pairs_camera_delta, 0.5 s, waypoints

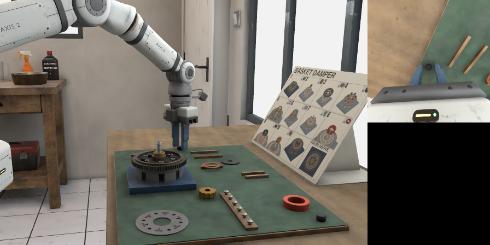R -11 67 1159, -1 98 20, 66 15 -74, 31. Base. Camera 1155, 0 -98 -21

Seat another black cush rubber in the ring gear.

position x=+0 y=+0 z=+0 grip=-31 | base forward=+0 left=+0 turn_left=+0.0
